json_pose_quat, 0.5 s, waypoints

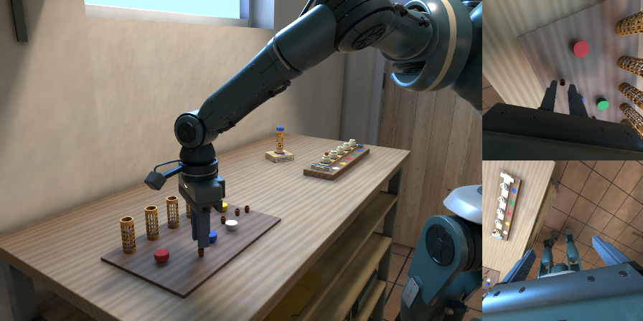R 399 -121 377, 0 0 -100, 0 -100 0, 110. L -54 663 49, 1 0 -100, 94 33 1, 23. Base. Camera -690 648 392, 95 -9 -29, -10 -100 0
{"right": {"position": [0.399, -0.121, 0.377], "rotation": [0.001, -1.000, 0.001, 0.000], "gripper": 0.110}, "left": {"position": [-0.054, 0.663, 0.049], "rotation": [0.003, 0.578, 0.816, 0.005], "gripper": 0.023}, "base": [0.000, 0.000, 0.000]}

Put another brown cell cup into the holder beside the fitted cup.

{"left": {"position": [-0.054, 0.663, 0.027]}}
